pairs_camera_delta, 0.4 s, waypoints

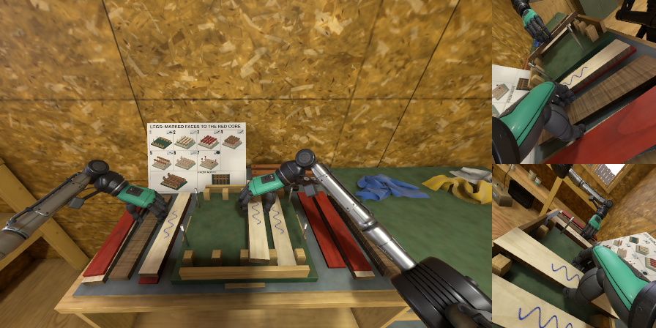R 27 147 517, -20 84 50, -98 -15 -14, 42, tips 15 15 124, 21 71 125, 4 71 125, -13 71 122, -27 67 109. L -330 193 567, 4 85 52, -100 5 1, 52, tips 15 -13 124, 21 -80 125, 4 -80 125, -12 -81 122, -27 -83 109. Base. Head 0 26. Camera 871, 0 -85 -52

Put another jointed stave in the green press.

R: position x=+4 y=+7 z=+4 rotation rx=+1.7 ry=+3.5 rz=-5.7 grip=-14 thumb thumb_x=+1 thumb_y=+45 thumb_z=-16 index index_x=-1 index_y=-24 index_z=-8 middle middle_x=+1 middle_y=-13 middle_z=-4 ring ring_x=+1 ring_y=-7 ring_z=-1 little little_x=+0 little_y=+0 little_z=+0 | L: position x=+0 y=-1 z=+0 rotation rx=+0.1 ry=-0.8 rz=-0.4 grip=+1 thumb thumb_x=+1 thumb_y=+1 thumb_z=+0 index index_x=+0 index_y=+0 index_z=+0 middle middle_x=+0 middle_y=+0 middle_z=+0 ring ring_x=+0 ring_y=-1 ring_z=+0 | base forward=+0 left=+0 turn_left=+0.0
